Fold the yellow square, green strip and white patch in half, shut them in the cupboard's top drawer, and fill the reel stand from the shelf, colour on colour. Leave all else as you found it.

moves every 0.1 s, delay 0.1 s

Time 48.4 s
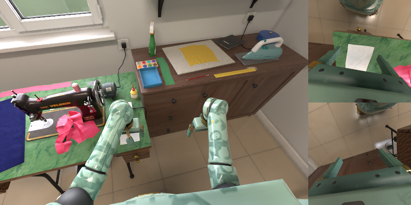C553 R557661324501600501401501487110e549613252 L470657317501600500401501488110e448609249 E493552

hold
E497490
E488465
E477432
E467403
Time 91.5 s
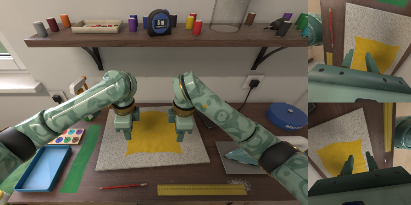C542 R521608324500600500500500400037e577584288 L476608325500600501500499600037e414574292 E500542

hold
hold
R500503504 L500503503
R499507509 L501507507
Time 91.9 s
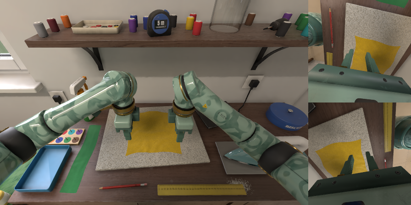C542 R521609325499600500500500400037e577584288 L476609325500600501500499600037e415575293 E500542

R498511514 L503511513500499500500
R497513518 L503513517
R497514520 L503515518
R497514520501499500500 L503515518
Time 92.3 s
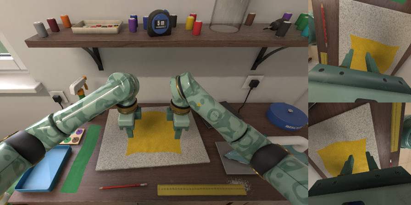C542 R520614332500600499500499400037e572586288 L477614331500600500499500600037e418578292 E500542

R497514521 L503515518501499500500e517513498
R497515521e477508499 L503516518e518513498
R497515521501499500500e473508497 L503516518e518509499
R497514520e472505497 L503515518500499500500e518505500
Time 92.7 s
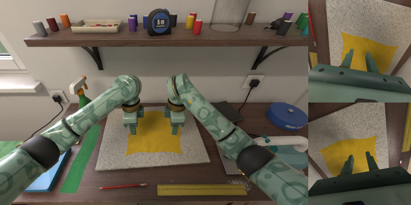C542 R519620340500600499501499400037e564588288 L479620339500600500498500600037e426582291 E500542

R497514520e472502498 L503515518
R497514519e473499499 L503514517
R498511516501499499500e478497500 L503511514
R498507511e484497500 L502507511
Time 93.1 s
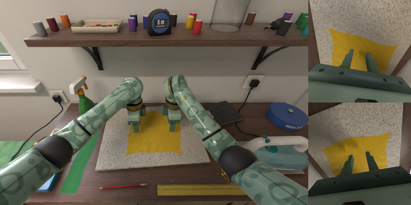C542 R518626349500600499502499400037e552589287 L480627346500600498497502600037e434583292 E500542

R499504506 L501503506
hold
hold
hold
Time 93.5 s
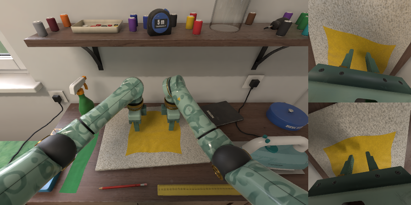C542 R518628351500600499503499400037e548587287 L481628348500600499497501600037e436582292 E500542

hold
R500500500 L500501500
R500501499 L500502500
R500503499 L500503499
R500505500 L500504499
